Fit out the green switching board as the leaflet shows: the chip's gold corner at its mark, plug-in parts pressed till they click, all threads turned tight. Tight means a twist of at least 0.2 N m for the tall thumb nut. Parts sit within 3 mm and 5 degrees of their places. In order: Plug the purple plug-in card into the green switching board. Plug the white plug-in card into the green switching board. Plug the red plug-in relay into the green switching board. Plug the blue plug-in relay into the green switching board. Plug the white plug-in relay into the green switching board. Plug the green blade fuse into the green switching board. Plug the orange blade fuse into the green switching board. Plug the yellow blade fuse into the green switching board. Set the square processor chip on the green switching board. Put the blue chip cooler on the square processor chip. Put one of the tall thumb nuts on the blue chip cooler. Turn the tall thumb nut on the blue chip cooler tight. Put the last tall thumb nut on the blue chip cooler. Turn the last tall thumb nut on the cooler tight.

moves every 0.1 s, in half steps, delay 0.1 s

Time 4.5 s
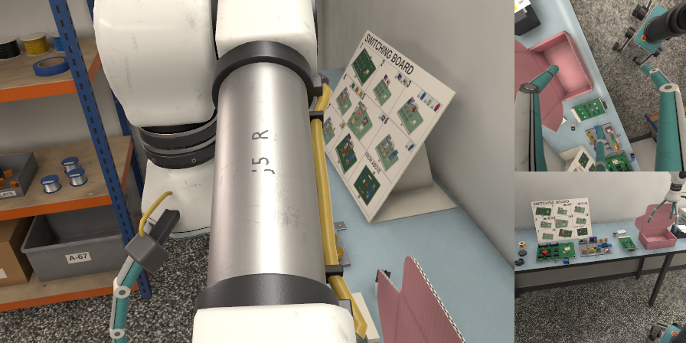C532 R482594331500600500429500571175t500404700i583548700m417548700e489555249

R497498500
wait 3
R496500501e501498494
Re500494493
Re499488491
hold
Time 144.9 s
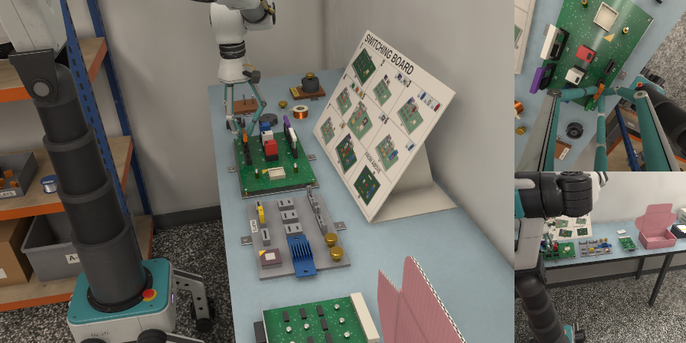C532 R478639518500600500401500487004t500488698i505505697m496505698e476526439

hold
R497500500502498499500t500516495i486489493m516488492
R496504501500498497500
R496506501500498497500
R497508502500498497500
R498508501
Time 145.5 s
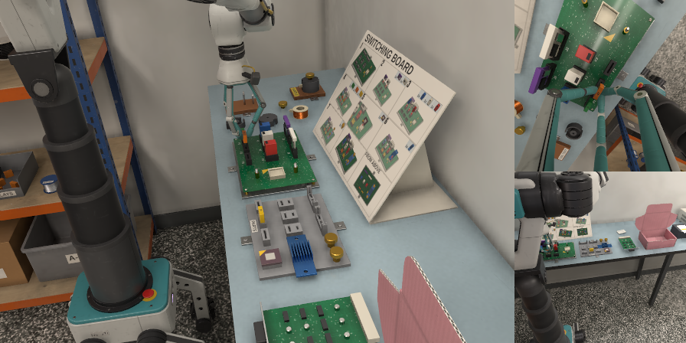C532 R478640518501600500401501486004t500488699i505505697m496505698e476526439

R498508501
R498508501
R498506501
R497504502
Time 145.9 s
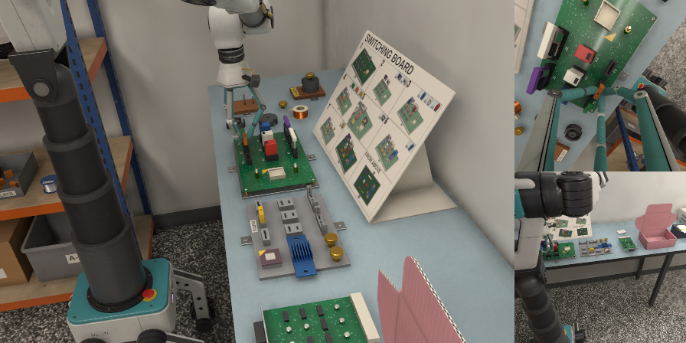C532 R478642518502600501401502486004t500488699i505505697m496505698e476527439

hold
hold
R498508501t500520492i481485490m521484488
R498512501t500534484i465477478m536475476
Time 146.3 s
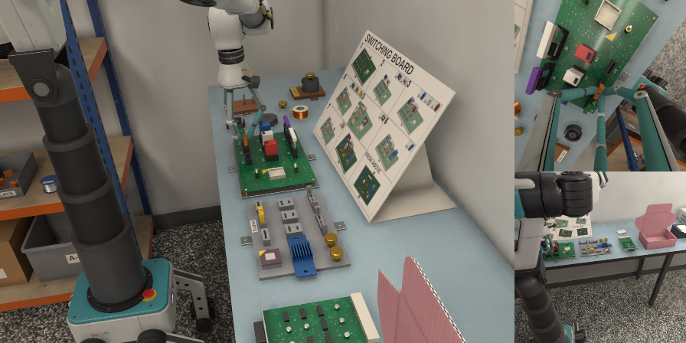C532 R478642518502600501401502486004t500488699i505505697m496505698e476527439

R497518500t500543477i455471467m545470465
R499520498i454471467m545469465
R499524498i455471466m545470465
R500524500t500540479
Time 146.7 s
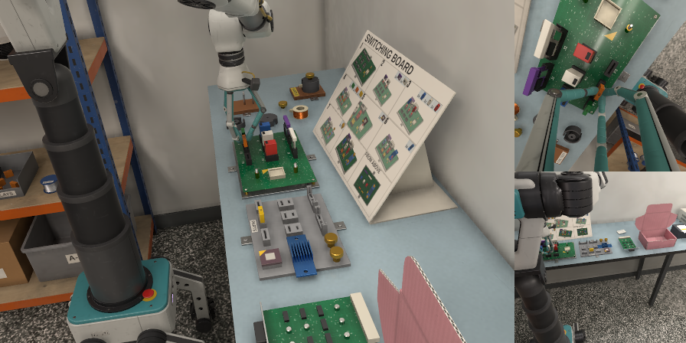C532 R478643518502600501401502486002t500491697i504506697m497506697e476528440

R500528500
R500530500i455470467m545469466
R499530498
hold
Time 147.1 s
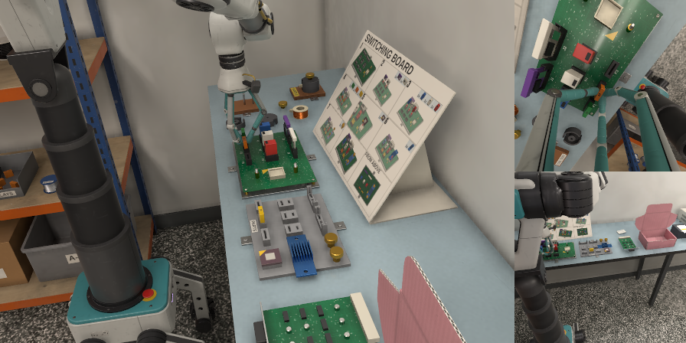C532 R478645518502600501401502486003t500492696i504507697m498507697e476530440

hold
R497512500t500537482i458471471m542470470
R496502501t500530487i466476479m534475478
R496498501t500525490i472479483m529478482
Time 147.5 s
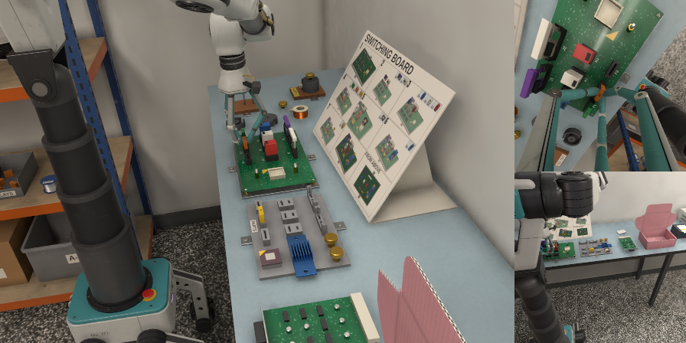C532 R478645518502600501401502486003t500491696i504507697m497507697e476529440

R494494502t500522492i475481486m525480485
Rt500520492i478483488m522483487
Rt500519493i480485490m520484489
Rt500518493i482486490m519485490
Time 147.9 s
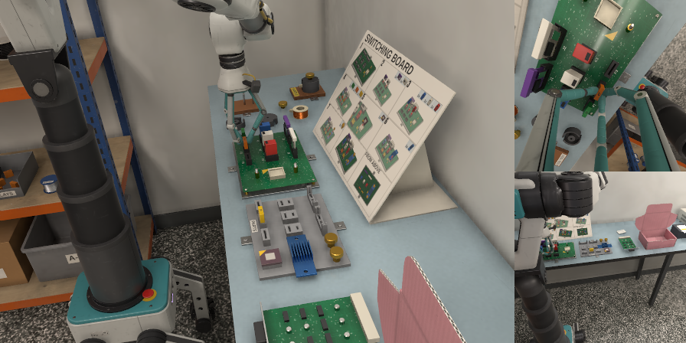C532 R478644518502600501401502486003t500490698i504506697m497506697e476529440

Rt500517494i483487491m517486491
hold
Rt500516494i484488491m516487491
Ri484488492
Rt500516495i485488493m515487492
R498496501
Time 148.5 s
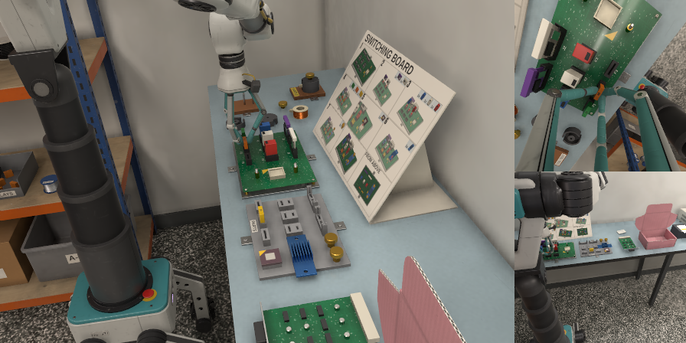C532 R478644518502600501401502486004t500489698i504506697m497506698e476529440

Rm515488492
R498496501i485489492
Rt500516494
hold
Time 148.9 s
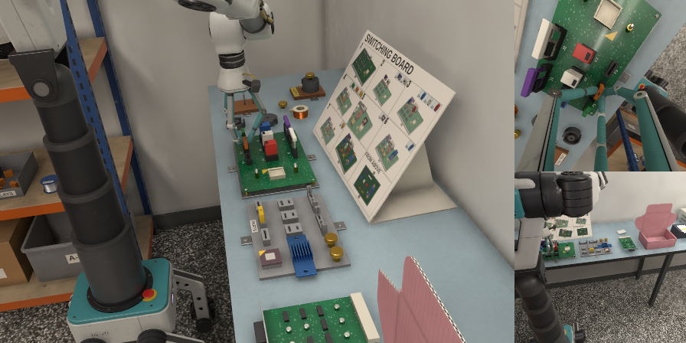C532 R478644518502600501401502485004t500489698i505505698m497505698e476529440

hold
R497498502t500508497i493494496m508494496
Rt500500501i500500501m500500501
Rt500499500i501500500m499500500
R498496501t500499500i501501500m499500500
R498486501t500499499i501501499m498501499
R498470501t500498499i502501499e501478492
R498456497t500491500i510504500m488505500
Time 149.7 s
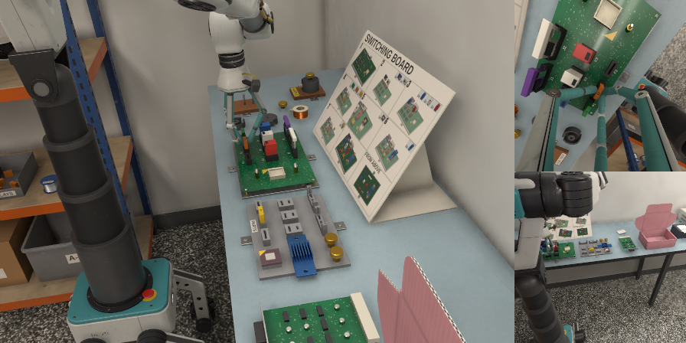C532 R478644518502600501401502485009t500486699i507507698m494507698e476529440

R501450487t500491501i511504501m488504501
R504456463t500495501
R507466437i504501501m496501501
R510478405
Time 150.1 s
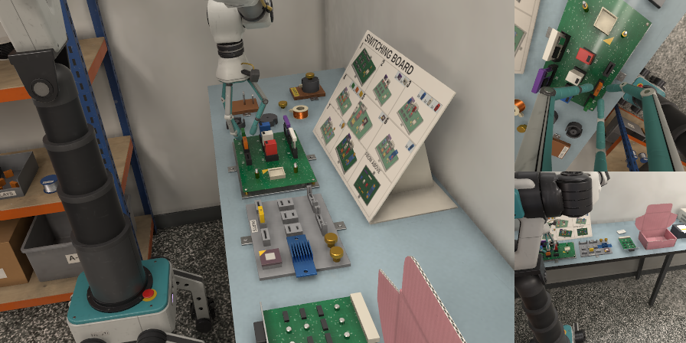C532 R478637516502600501401502486030t500477699i517511698m483511699e476524436

R514488383e461476391
R517494371498502501500
R517496367
R514498366
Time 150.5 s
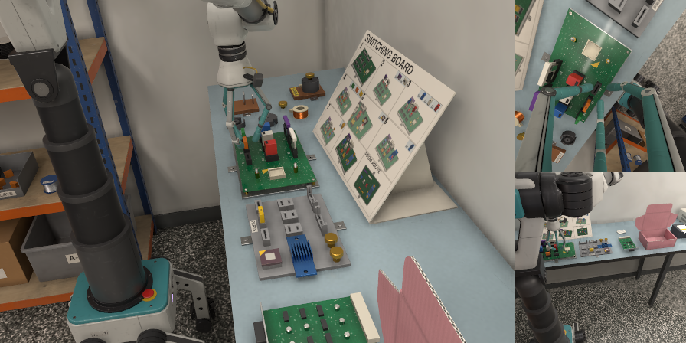C532 R481634498502600501401502486032t500477699i519511699m481512699e470520420

R517498367
R517498367498500501500e427490399
R517498367e424488404
R515498368e421490411
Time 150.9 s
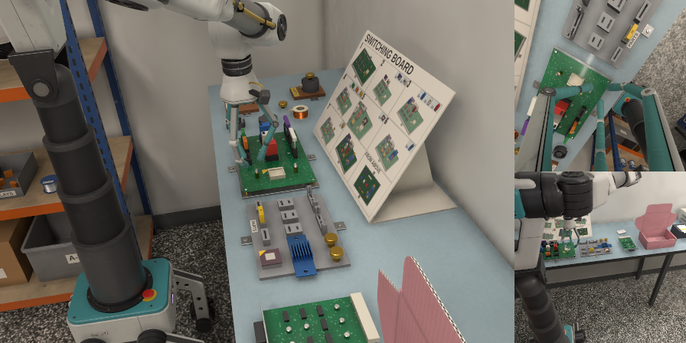C532 R484634476501600500401501486032t500477699i519511699m481512699e459518402

R516500372e423492422
R513504386
R511510404498502501500
R507518437
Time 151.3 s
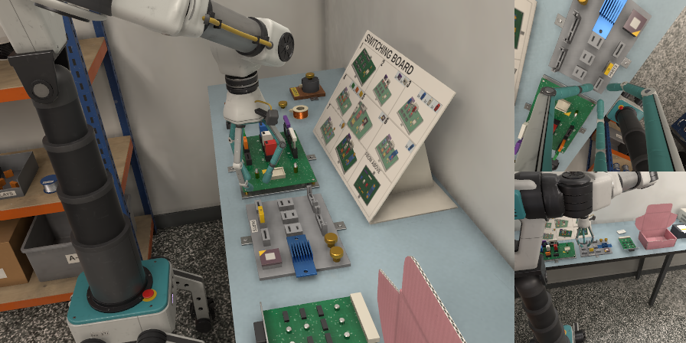C532 R486635454501600500401501486032t500477699i519511699m481512699e447516389

R502524464
R500524486
R498518497
R498510501
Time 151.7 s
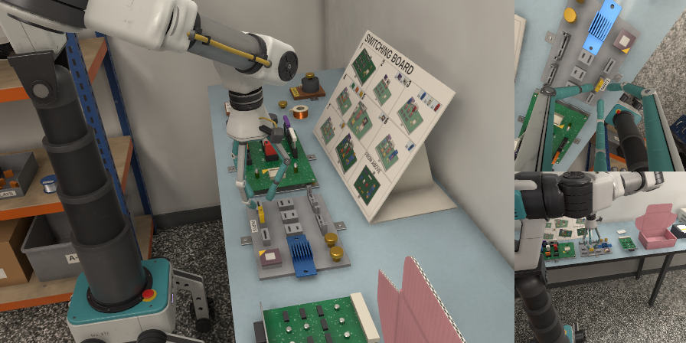C532 R487638446500600500401500487032t500477699i519511699m481512699e443518385

hold
hold
hold
R497504502e501498502
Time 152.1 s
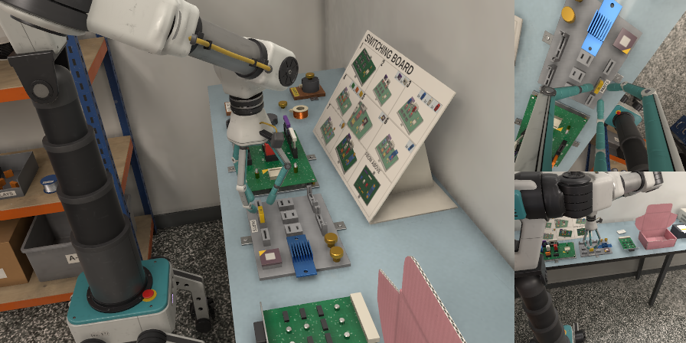C532 R487640445500600500401500487032t500477699i519511699m481512699e443518386

R497510502500498500500e502502503
R500518503e506502505
R498524501
R498524501
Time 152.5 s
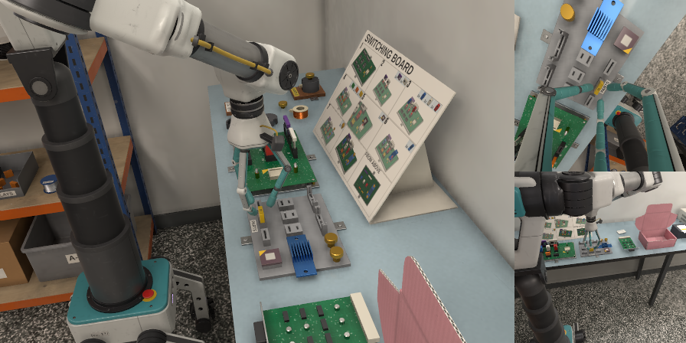C532 R487643445500600500401500486032t500477699i519511699m481512699e445519387

R497520502t500502500i499499500m502498500
R497514502t500504500i497498500m504497500
R497510502t500504500
Rt500504500i497498500m504498500
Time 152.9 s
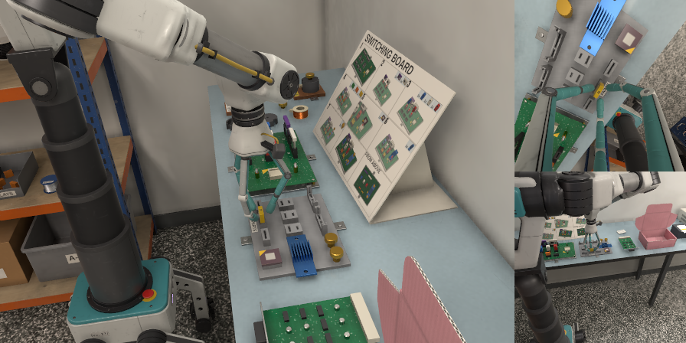C532 R487646445500600500401500486026t500480699i517510699m484509699e445520388

Rt500504500i497498500m504498500
Rt500504500i497498500m504498500
Rt500504500i497498500m504498500
Rt500504500i497498500m504498500
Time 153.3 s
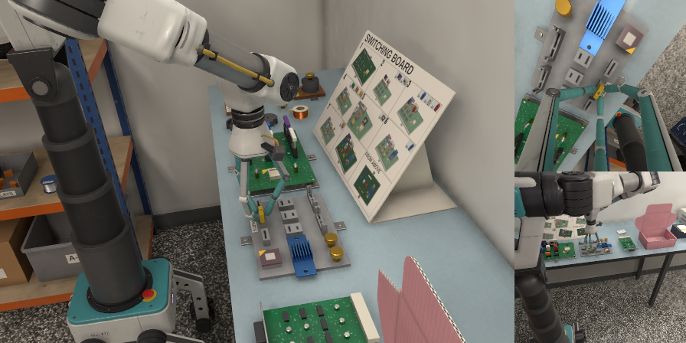C532 R487646446500600500401500486016t500486699i513507699m489507699e446520388

Rt500505500i497498500m504497500
Rt500499500i496498500m499499500
hold
Ri496497500
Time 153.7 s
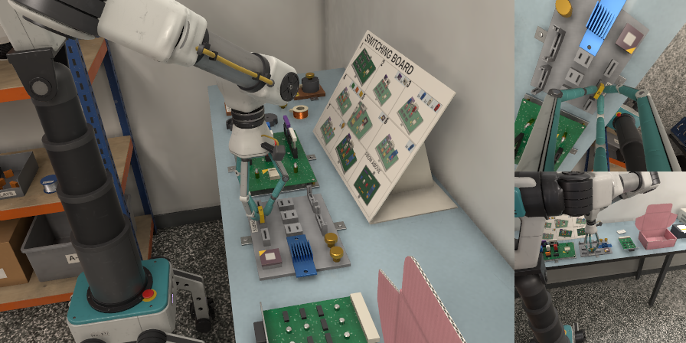C532 R487646446500600500401500486012t500486700i510506699m490506700e446520388

Ri496497500
Ri496497500
Ri495497500
Rt500502499i498498499m502500499
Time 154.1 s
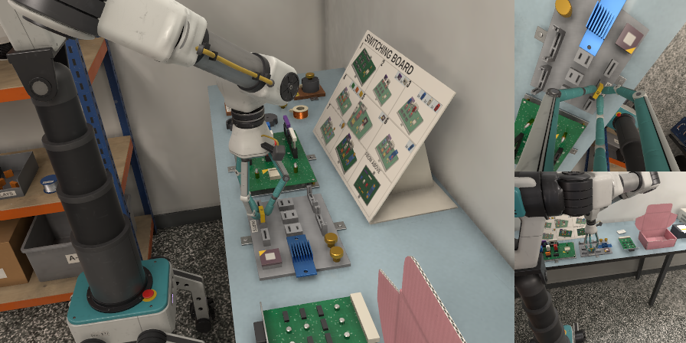C532 R487646446500600500401500486011t500485700i506504700m489506700e446520388

Rt500508498i492494496m509495497
Rt500514495i485490492m516491493
Rt500517494i480487490m519489492
Rm516490493
